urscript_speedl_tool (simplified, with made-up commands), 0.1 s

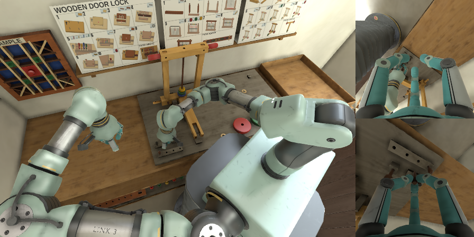R -49 859 429, -6 100 3, -95 -5 -31, 9, tips 0 -12 146, 11 6 146, -11 6 146. L -234 615 308, 0 100 1, -100 0 2, 28, tips 0 22 146, 19 -11 146, -19 -11 146. Base. Camera 1780, 1 83 56, 100 -2 0

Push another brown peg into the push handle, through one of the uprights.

right: speedl(in_tool([-0.178, -0.020, -0.094, -0.51, -0.50, 0.05]), a=5)
right: rq_move(255)
right: set_thumb([0.000, 0.000, 0.000])
right: set_index([0.000, 0.000, 0.000])
right: set_middle([0.000, 0.000, 0.000])
left: speedl(in_tool([0.000, 0.000, 0.000, 0.00, 0.00, 0.00]), a=5)
left: rq_move(206)
left: set_thumb([0.000, 0.000, 0.000])
left: set_index([0.000, 0.000, 0.000])
left: set_middle([0.000, 0.000, 0.000])
set_base([0.000, 0.000, 0.00])
